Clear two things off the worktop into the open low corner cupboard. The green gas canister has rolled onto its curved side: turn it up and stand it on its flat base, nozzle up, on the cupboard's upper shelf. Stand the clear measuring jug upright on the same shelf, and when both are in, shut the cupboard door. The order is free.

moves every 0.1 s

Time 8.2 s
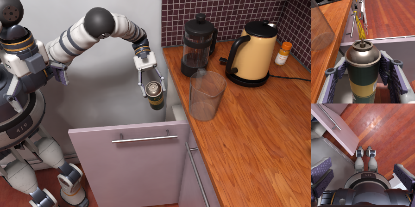C545 R429611368500600500444500417120e384579324 L502663430530556423405520477064e461589423

L508543536495480502500
L511545533495481501500
L513546530494481501500
L516546528493480500500e518534537
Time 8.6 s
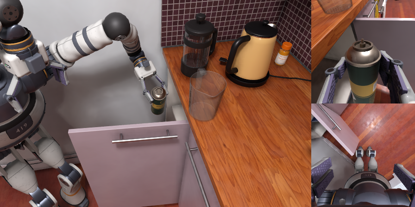C545 R429611368500600500444500417120e384579324 L507682443550549428414515451064e471600439

L520544526493480499500e514534533
L523543526494480499500e510534533
L525542525494481498500e507535533
Re500499501 L528538525494481497500e503534531
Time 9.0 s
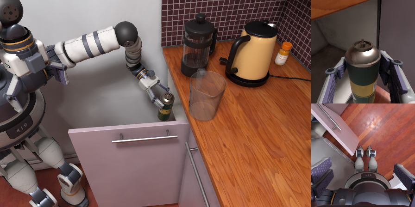C545 R429611368500600500444500417120e384579324 L517699452569540439431511429064e476615453

L531536527494480497500e501536527
L535533529494480497500
L538530530494480497500
L541526532495480497500
